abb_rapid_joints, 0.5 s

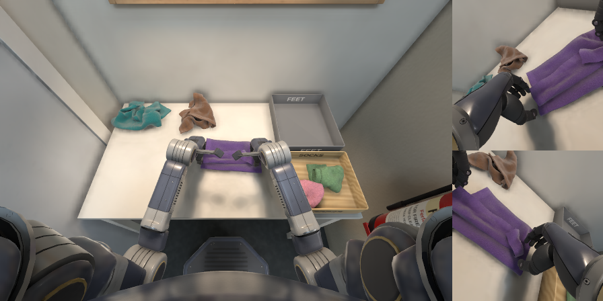R joints 17 4 -34 100 -7 -69 15, 467 -115 863, -2 0 -100, 100 5 -2, 41, tips 15 19 125, 21 75 125, 4 75 125, -13 75 122, -27 77 109. L joints -25 6 9 97 -8 -68 13, 478 101 861, -1 -1 -100, -100 6 1, 41, tips 15 -19 124, 21 -74 125, 4 -75 125, -13 -75 121, -28 -77 109. Torso joints 661. Base. Head 0 58. Camera 102 0 1507, 53 0 -85, 0 -100 0
T_ROB_R: MoveAbsJ [17.0,4.4,-33.9,100.4,-6.6,-69.0,15.2], vmax, fine, tool0;
T_ROB_R: g_MoveTo 40.8;
T_ROB_R: Set_thumb [15.1,18.9,124.5];
T_ROB_R: Set_index [21.1,74.6,125.2];
T_ROB_R: Set_middle [4.3,74.7,125.2];
T_ROB_R: Set_ring [-12.7,75.2,121.7];
T_ROB_R: Set_little [-27.3,76.9,108.9];
T_ROB_L: MoveAbsJ [-24.9,6.2,8.9,97.4,-8.5,-67.8,12.9], vmax, fine, tool0;
T_ROB_L: g_MoveTo 40.7;
T_ROB_L: Set_thumb [14.9,-19.0,124.2];
T_ROB_L: Set_index [20.7,-74.5,125.4];
T_ROB_L: Set_middle [3.9,-74.9,124.9];
T_ROB_L: Set_ring [-12.5,-74.7,121.4];
T_ROB_L: Set_little [-28.0,-76.6,109.1];
Set_torso [660.8];
Set_base [0.0,0.0,0.0];
Set_head [-0.1,58.0];

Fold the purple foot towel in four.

T_ROB_R: MoveAbsJ [20.5,-4.2,-30.4,109.8,-4.2,-60.9,2.9], vmax, fine, tool0;
T_ROB_R: g_MoveTo 41.1;
T_ROB_R: Set_thumb [14.9,19.0,124.5];
T_ROB_R: Set_index [21.1,75.0,125.4];
T_ROB_R: Set_middle [4.0,75.0,125.4];
T_ROB_R: Set_ring [-12.7,75.2,121.6];
T_ROB_R: Set_little [-27.3,77.0,108.9];
T_ROB_L: MoveAbsJ [-24.0,-0.7,9.3,107.1,-7.6,-62.1,10.4], vmax, fine, tool0;
T_ROB_L: g_MoveTo 40.6;
T_ROB_L: Set_thumb [15.0,-19.0,124.0];
T_ROB_L: Set_index [20.4,-75.1,124.9];
T_ROB_L: Set_middle [3.9,-75.0,124.9];
T_ROB_L: Set_ring [-13.0,-74.5,121.5];
T_ROB_L: Set_little [-28.0,-76.7,109.1];
Set_base [-0.1,-0.1,0.0];
